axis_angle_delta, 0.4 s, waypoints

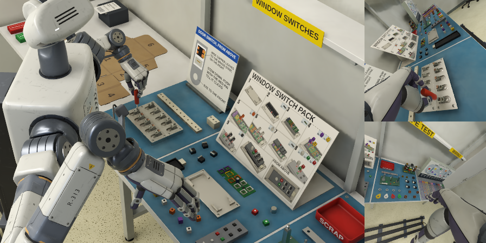R 350 -394 546, 0 0 -100, 100 0 0, 96, tips 15 -12 123, 21 106 124, 4 106 125, -13 107 122, -28 104 102. L 166 580 106, 4 -3 -100, -81 58 -5, 5, tips 15 -32 124, 16 -59 125, 7 -45 63, -11 -43 56, -22 -42 51. Base. Camera 423 -1174 1392, -4 78 -63, 100 5 0

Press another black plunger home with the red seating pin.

right position: 0.0 -0.1 0.0
left position: 2.2 -3.3 0.3; rotation: -0.47 0.65 -0.60 0.1; gripper: 0.0; thumb: 0.3 -2.6 -1.0; index: 0.5 2.5 -1.2; middle: 0.0 0.0 0.0; ring: 0.0 0.0 0.0; little: 0.0 0.0 0.0
base: 0.0 0.0 0.0
